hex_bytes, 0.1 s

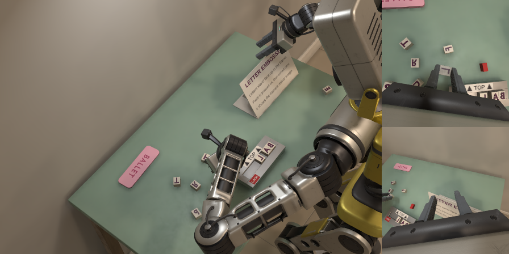R 116 1221 1206, -70 71 7, 11 0 99, 44. L -43 1378 878, -26 90 35, 81 1 59, 27. Base. Camera 1445, -7 80 59, 100 9 0

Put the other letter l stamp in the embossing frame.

8008008008008008009987C38A77DB7237F59ADCDD800800800
